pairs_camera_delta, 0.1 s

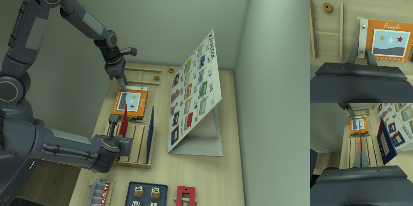R -118 115 1151, 8 -10 99, 99 10 -7, 2. L -126 -74 1481, 27 74 61, -11 65 -75, 31. Base. Camera 966, 2 -75 -66

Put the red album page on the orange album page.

R: position x=+0 y=+0 z=+0 grip=-2 | L: position x=-1 y=+0 z=+0 rotation rx=+0.0 ry=+0.1 rz=+0.0 grip=+1 | base forward=+0 left=+0 turn_left=+0.0
